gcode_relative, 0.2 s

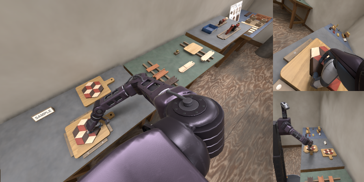R 371 68 34, -9 1 -100, 4 100 0, 21, tips 14 16 91, 14 62 92, 5 37 53, -9 35 47, -18 35 43. Base. Head -40 57. Camera 104 -47 704, 41 -35 -84, -64 -77 0

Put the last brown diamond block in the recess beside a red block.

G91 G1 X0.1 Y0.3 Z-2.6 A0.0 B0.0 C0.0 S6.0
